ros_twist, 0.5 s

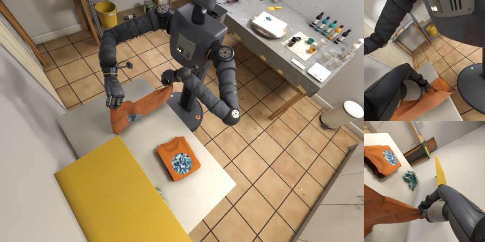R 640 6 319, 45 9 -89, 21 96 20, 0, tips 16 40 125, 23 51 126, 7 50 126, -12 47 122, -27 49 110. L 288 46 236, -1 -5 -100, 17 98 -5, 0, tips 14 -46 123, 22 -54 127, 3 -50 127, -12 -47 122, -28 -49 110. Base. Camera 812 458 1040, -42 -21 -89, -65 75 13

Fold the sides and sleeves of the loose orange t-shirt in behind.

right_twist: {linear: {x: 0.012, y: 0.070, z: -0.076}, angular: {x: 0.05, y: -0.02, z: 0.00}}
right_gripper: {position: 0.000}
right_thumb: {thumb_x: 0.000, thumb_y: 0.000, thumb_z: 0.000}
right_index: {index_x: 0.000, index_y: 0.000, index_z: 0.000}
right_middle: {middle_x: 0.000, middle_y: 0.000, middle_z: 0.000}
right_ring: {ring_x: 0.000, ring_y: 0.000, ring_z: 0.000}
right_little: {little_x: 0.000, little_y: 0.000, little_z: 0.000}
left_twist: {linear: {x: 0.009, y: 0.071, z: -0.071}, angular: {x: 0.07, y: -0.01, z: 0.00}}
left_gripper: {position: 0.000}
left_thumb: {thumb_x: 0.000, thumb_y: 0.000, thumb_z: 0.000}
left_index: {index_x: 0.000, index_y: 0.000, index_z: 0.000}
left_middle: {middle_x: 0.000, middle_y: 0.000, middle_z: 0.000}
left_ring: {ring_x: 0.000, ring_y: 0.000, ring_z: 0.000}
left_little: {little_x: 0.000, little_y: 0.000, little_z: 0.000}
cmd_vel: {linear: {x: 0.000, y: 0.000}, angular: {z: 0.000}}
